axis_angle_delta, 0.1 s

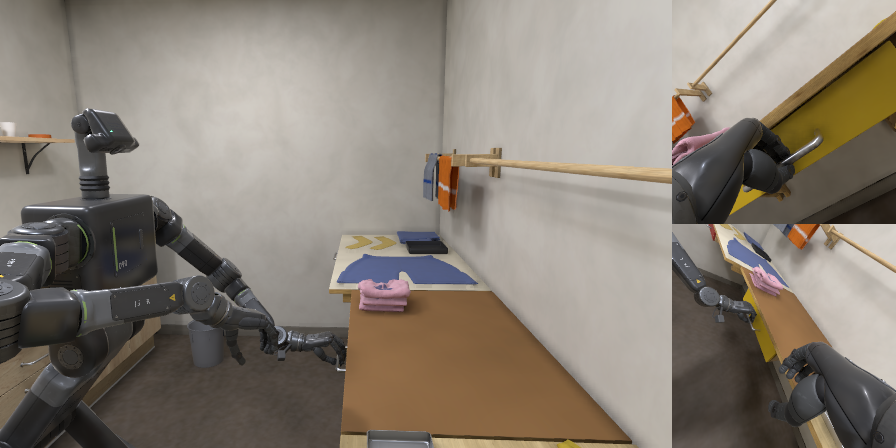R 427 -161 953, 12 13 -98, 69 70 18, 43, tips 15 18 125, 21 76 125, 3 75 126, -13 76 122, -27 78 110. L 607 231 721, 71 0 -71, -71 1 -71, 0, tips 15 -36 123, 21 -48 123, 4 -49 123, -12 -53 121, -28 -52 109. Base. Camera 660 -983 1390, -5 98 -18, 100 5 -1

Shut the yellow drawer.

right position: 0.0 0.0 0.0; gripper: 4.3; thumb: 0.0 0.0 0.0; index: 0.0 0.0 0.0; middle: 0.0 -0.1 0.0; ring: 0.0 -0.1 0.0; little: 0.0 0.0 0.0
left position: 0.2 0.1 0.2; rotation: -0.67 -0.62 0.41 0.3; thumb: -0.1 0.0 0.0; index: 0.0 -0.1 0.0; middle: 0.0 0.0 0.0; ring: 0.0 0.0 0.0; little: -0.1 0.0 0.0
base: 0.0 0.0 0.0
